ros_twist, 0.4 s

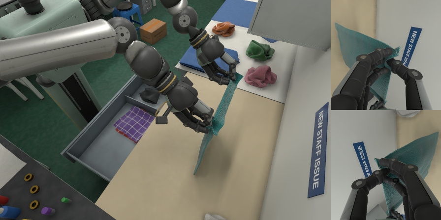R 791 -85 1167, 75 3 -66, -66 4 -75, 0, tips 0 -3 142, 23 -4 142, 0 14 148, -23 1 144. L 788 121 1164, 75 -3 -66, 66 4 75, 2, tips 0 10 145, 23 4 144, 0 -9 148, -23 1 144. Base. Camera 832 -357 1592, -32 49 -81, 87 49 -4

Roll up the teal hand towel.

right_twist: {linear: {x: 0.073, y: -0.002, z: -0.016}, angular: {x: 0.00, y: -0.07, z: -0.02}}
right_gripper: {position: 0.000}
right_thumb: {thumb_x: 0.000, thumb_y: 0.000, thumb_z: 0.000}
right_index: {index_x: 0.000, index_y: 0.000, index_z: 0.000}
right_middle: {middle_x: 0.000, middle_y: 0.000, middle_z: 0.000}
right_ring: {ring_x: 0.000, ring_y: 0.000, ring_z: 0.000}
left_twist: {linear: {x: 0.072, y: 0.000, z: -0.016}, angular: {x: 0.00, y: -0.06, z: 0.00}}
left_gripper: {position: 0.000}
left_thumb: {thumb_x: 0.000, thumb_y: 0.000, thumb_z: 0.000}
left_index: {index_x: 0.000, index_y: 0.000, index_z: 0.000}
left_middle: {middle_x: 0.000, middle_y: 0.000, middle_z: 0.000}
left_ring: {ring_x: 0.000, ring_y: 0.000, ring_z: 0.000}
cmd_vel: {linear: {x: 0.000, y: 0.000}, angular: {z: 0.000}}
